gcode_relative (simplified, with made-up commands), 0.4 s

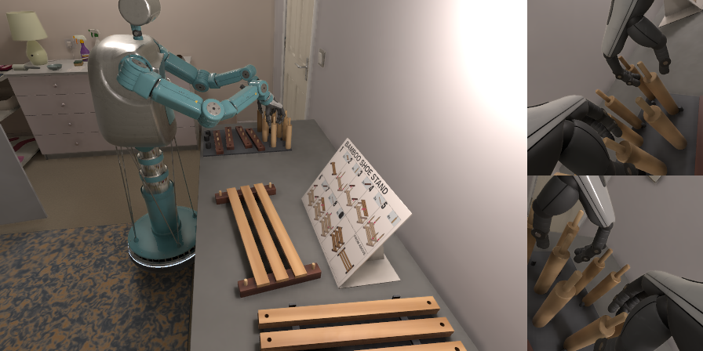R 629 -54 145, 0 0 -100, 92 40 0, 39, tips 15 20 124, 21 74 126, 4 74 125. L 618 80 146, 0 0 -100, -87 49 0, 39, tips 15 -20 124, 21 -74 126, 4 -74 125. Base. Camera 299 -1435 767, 16 82 -55, 98 -19 0

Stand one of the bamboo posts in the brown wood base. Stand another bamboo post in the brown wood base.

T1 G91 G1 X-1.0 Y-0.1 Z-12.2 A0.0 B0.0 C0.0 S38.9
T2 G91 G1 X0.2 Y-0.1 Z-11.7 A0.0 B0.0 C0.0 S39.1
